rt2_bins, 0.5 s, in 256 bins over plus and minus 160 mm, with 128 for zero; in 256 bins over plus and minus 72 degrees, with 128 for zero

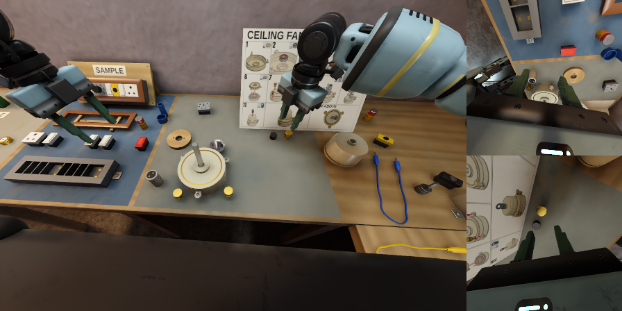R 568 -141 921, 1 0 -100, -83 -56 -1, 40. L 448 347 976, -8 -24 -97, 95 -32 0, 58. Base. Camera 202 5 1249, 57 4 -82, 6 -100 0

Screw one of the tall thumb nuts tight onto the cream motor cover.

0 134 120 112 128 128 128 162 128 128 128 128 128 128 120 128 128 128
